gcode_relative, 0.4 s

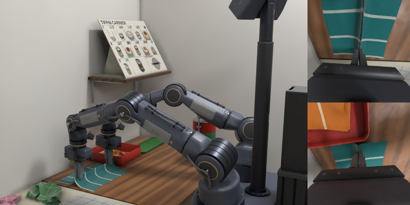R 649 -46 36, 0 0 -100, -100 5 0, 2. L 659 152 35, 0 0 -100, -100 5 0, 2. Base. Camera -327 1354 625, 46 -87 -18, -88 -47 1

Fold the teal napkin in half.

T1 G91 G1 X-16.1 Y0.6 Z37.8 A0.4 B0.1 C0.8 S0.5
T2 G91 G1 X-17.6 Y-0.3 Z37.7 A-0.2 B0.4 C0.5 S0.0
